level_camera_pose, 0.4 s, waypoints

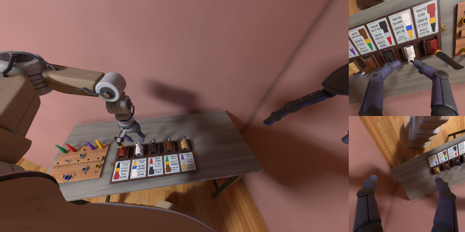R 295 203 161, 0 100 0, -94 0 34, 126, tips 0 -74 146, 0 74 147. L -193 500 321, 1 100 1, -99 1 10, 27, tips 0 22 146, 0 -21 147. Base. Head 20 45. Camera 651, 0 71 70, 100 0 0
R574551290500600500406500534126t500500500i500500500 L452625330501600501401501510027t500500500i500500500 B500500500 E500500

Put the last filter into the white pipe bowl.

L417629320500600500401500511026
